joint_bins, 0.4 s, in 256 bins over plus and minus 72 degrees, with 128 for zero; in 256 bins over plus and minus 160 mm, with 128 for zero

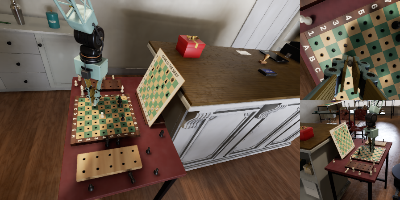R joints 32 38 111 0 31 -2, 637 -373 86, 0 0 -100, -49 -87 0, 11. Torso joints 109. Base. Camera 3 -395 662, 69 -32 -65, -27 -94 19

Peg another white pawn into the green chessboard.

128 130 128 128 125 128 10 128 128 128 128
